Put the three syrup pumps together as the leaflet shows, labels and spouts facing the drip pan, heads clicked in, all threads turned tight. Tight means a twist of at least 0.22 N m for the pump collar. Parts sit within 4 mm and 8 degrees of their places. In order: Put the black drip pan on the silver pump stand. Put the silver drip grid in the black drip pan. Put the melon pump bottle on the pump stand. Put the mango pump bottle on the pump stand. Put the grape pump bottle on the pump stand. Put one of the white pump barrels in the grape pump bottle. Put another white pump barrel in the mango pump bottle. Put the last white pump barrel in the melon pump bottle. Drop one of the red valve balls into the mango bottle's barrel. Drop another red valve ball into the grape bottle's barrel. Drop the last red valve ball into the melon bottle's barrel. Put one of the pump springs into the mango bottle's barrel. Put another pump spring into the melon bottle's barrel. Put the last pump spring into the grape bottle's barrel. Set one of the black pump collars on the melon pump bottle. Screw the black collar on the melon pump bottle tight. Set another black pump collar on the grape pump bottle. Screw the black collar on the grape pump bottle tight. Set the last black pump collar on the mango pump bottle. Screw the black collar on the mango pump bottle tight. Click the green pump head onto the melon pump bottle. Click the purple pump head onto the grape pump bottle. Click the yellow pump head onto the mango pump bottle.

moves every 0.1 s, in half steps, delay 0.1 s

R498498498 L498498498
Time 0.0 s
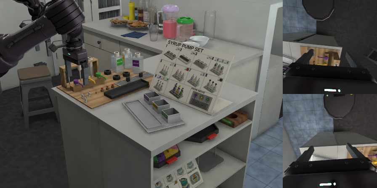C526 R432633560500600500431500572110e443551488 L372633647500600500431500572110e299547640

R498494498 L498494498
R498482498e500482504 L498482498e506482500
R498464498e502464504 L498464498e506466500
R498452498e500456504 L498452498e506456500
R498448498e500456504 L498448498e504458498
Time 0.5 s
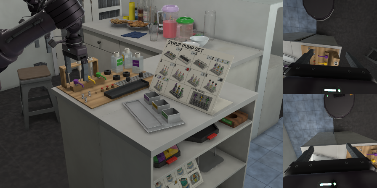C526 R432626560500600500431500572110e443545488 L372626647500600500431500572110e299540640

R498452500e500458504 L498452498e506458500
R498458500e502458506 L498458498e506458500
R498460498e502458504 L498458500e506458500
R498460498e500458504 L498458500e506460500
R498466498e502464504 L498468498e506464502
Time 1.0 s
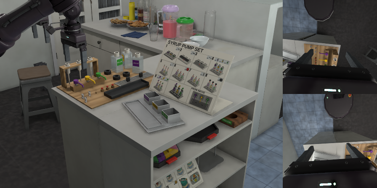C526 R432614561500600500431500572110e443533488 L372614647500600500431500572110e299529640

R498482498e504476506 L498484496e508476504
hold
hold
hold
hold
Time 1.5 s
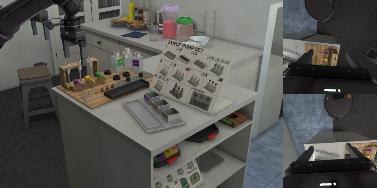C526 R432612561500600500431500572110e443530488 L372612647500600500431500572110e299526640

hold
B503500494
B510501483
B520503468
B528503455
B534503444
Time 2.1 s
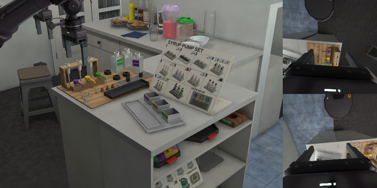C526 R437612557500600500436500577110e445530484 L383611648500600500436500577110e315526648

B539503436
B543503429
B544503427
B544503428
B541503432
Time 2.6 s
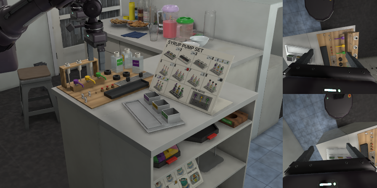C526 R458612544500600500458500591110e446530471 L430612645500600500457500590110e364526663

B537503438
B532503447
L494496498 B525503459
B517502472
B508501486
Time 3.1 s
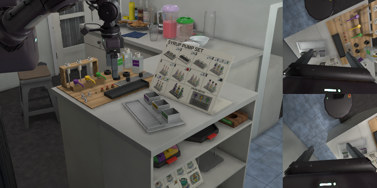C526 R472612530500600500477500597110e445530461 L465612635500600500476500597110e399525666

hold
hold
R496498500
hold
hold
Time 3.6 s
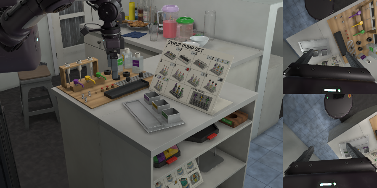C526 R472612529500600500478500598110e445530461 L465611634500600500478500597110e400526666

hold
hold
hold
L496508504500498500480
L498524512500494500500
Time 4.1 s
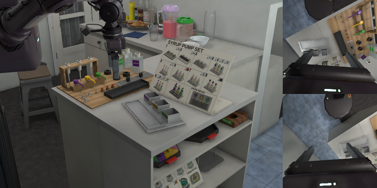C526 R472612529500600500478500598110e445530461 L466612634500600500478500597110e400526666

R500500500 L502546522500490500500
L503564530500484500500
L501580538500480500500
L501588544500478498500e513560526
L501594544500478498500e511574530
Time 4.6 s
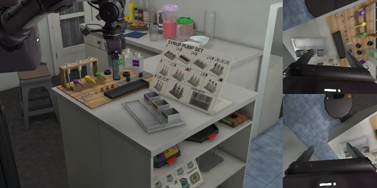C526 R473612529500600500478500598110e445530461 L467629642499600500464500593098e403537671

L501594544500478498500e509576526
L501594544502478498500e512574518
L503594544502478498500e510572514
L503592542500478498500e508572510
L503590542500478498500e510566504
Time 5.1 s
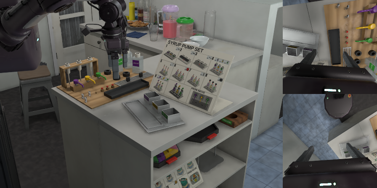C526 R473612529500600500478500598110e445530461 L469655654500600500445500584090e405557676

L501582540500480500500
L501570532500484498500
Re504500504 L502548520502488498500e508536496
L500526512e506532498
L498510506500496500500e506518498
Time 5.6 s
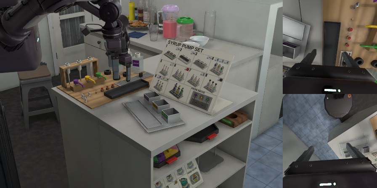C526 R473612529500600500478500598110e445530461 L470674663500600500433500574090e406568676

L498504500e506506496
hold
hold
hold
L498498500
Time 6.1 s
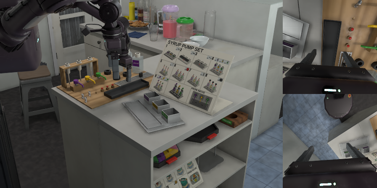C526 R473612529500600500478500598110e445531461 L470675664500600500432500573090e406568676

hold
hold
L496496498
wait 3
L496508498
L496522500
